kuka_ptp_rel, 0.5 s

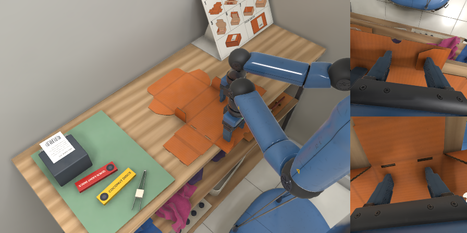R joints -19 12 76 0 -88 -71, 480 -73 15, 0 0 -100, -100 -1 0, 68. L joints -29 -1 93 3 -91 28, 387 35 24, 0 -6 -100, 1 100 -6, 68. Torso joints 790. Base. Camera 94 630 890, 44 -45 -78, -72 -69 -1

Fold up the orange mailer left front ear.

R: PTP_REL {A1 -0.09, A2 -0.07, A3 0.12, A4 -0.04, A5 -0.03, A6 0.09}
R: GRIP(68.0)
L: PTP_REL {A1 -6.20, A2 -2.25, A3 9.18, A4 -6.88, A5 -5.05, A6 -25.50}
L: GRIP(57.5)
